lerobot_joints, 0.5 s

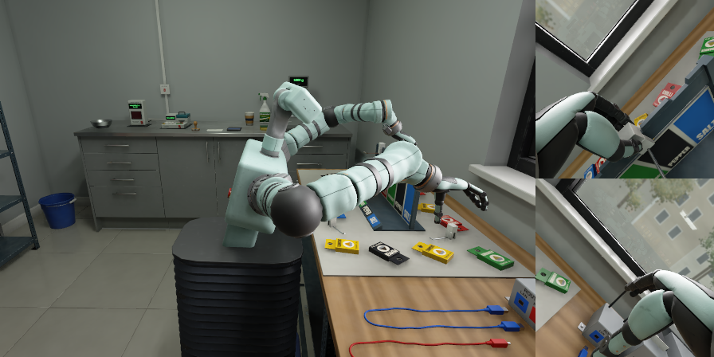R joints 126 111 -92 125 -127 61 -144, 539 -347 222, 39 0 -92, 92 0 39, 81, tips 13 -10 103, 18 89 104, 3 90 105. L joints 123 59 -76 98 111 -98 96, 586 95 220, 1 -1 -100, -100 4 -1, 16, tips 13 -24 105, 18 -52 105, 4 -53 105. Torso joints 142. Base. Camera 105 -1025 538, -2 94 -33, 100 2 0
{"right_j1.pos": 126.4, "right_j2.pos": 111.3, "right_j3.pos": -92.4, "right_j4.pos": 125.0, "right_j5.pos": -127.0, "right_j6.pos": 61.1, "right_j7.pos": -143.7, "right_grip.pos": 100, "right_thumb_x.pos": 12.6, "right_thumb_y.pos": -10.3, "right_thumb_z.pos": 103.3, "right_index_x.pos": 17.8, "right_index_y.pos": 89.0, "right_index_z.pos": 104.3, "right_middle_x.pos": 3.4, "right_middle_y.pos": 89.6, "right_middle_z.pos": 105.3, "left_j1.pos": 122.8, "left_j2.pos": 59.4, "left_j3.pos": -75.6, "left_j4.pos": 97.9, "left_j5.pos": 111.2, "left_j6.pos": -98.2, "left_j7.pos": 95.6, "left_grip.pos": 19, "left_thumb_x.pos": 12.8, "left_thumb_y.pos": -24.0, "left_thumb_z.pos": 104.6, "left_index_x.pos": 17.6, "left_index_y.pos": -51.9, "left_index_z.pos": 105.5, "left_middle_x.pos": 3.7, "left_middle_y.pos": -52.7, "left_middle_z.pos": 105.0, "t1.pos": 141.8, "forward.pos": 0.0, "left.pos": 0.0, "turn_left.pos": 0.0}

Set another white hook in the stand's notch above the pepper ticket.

{"right_j1.pos": 126.3, "right_j2.pos": 111.3, "right_j3.pos": -92.4, "right_j4.pos": 125.0, "right_j5.pos": -127.0, "right_j6.pos": 61.1, "right_j7.pos": -143.7, "right_grip.pos": 100, "right_thumb_x.pos": 12.6, "right_thumb_y.pos": -10.3, "right_thumb_z.pos": 103.3, "right_index_x.pos": 17.8, "right_index_y.pos": 89.0, "right_index_z.pos": 104.3, "right_middle_x.pos": 3.4, "right_middle_y.pos": 89.6, "right_middle_z.pos": 105.3, "left_j1.pos": 122.6, "left_j2.pos": 59.4, "left_j3.pos": -75.7, "left_j4.pos": 97.9, "left_j5.pos": 110.9, "left_j6.pos": -98.0, "left_j7.pos": 95.5, "left_grip.pos": 34, "left_thumb_x.pos": 12.7, "left_thumb_y.pos": -17.1, "left_thumb_z.pos": 104.8, "left_index_x.pos": 16.9, "left_index_y.pos": -60.8, "left_index_z.pos": 105.6, "left_middle_x.pos": 3.7, "left_middle_y.pos": -59.9, "left_middle_z.pos": 105.0, "t1.pos": 141.8, "forward.pos": 0.0, "left.pos": 0.0, "turn_left.pos": 0.0}
